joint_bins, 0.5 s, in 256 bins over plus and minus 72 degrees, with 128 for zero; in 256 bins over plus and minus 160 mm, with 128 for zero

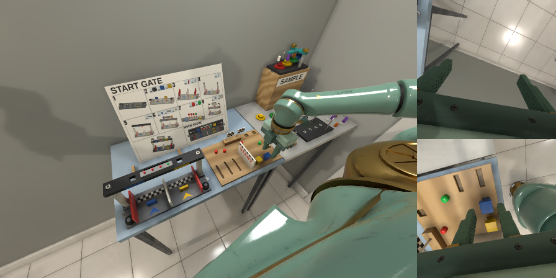R joints 75 99 -89 127 -126 81 107, 309 -446 65, 0 -1 -100, -99 17 0, 36. L joints 141 58 -128 105 -102 100 -172, 474 338 249, 0 0 -100, 0 100 0, 110. Torso joints 278. Base. Camera 155 -46 531, 54 -39 -74, -58 -81 0

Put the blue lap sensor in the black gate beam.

125 126 124 125 127 119 132 83 128 128 128 128 128 128 128 255 128 128 128 128
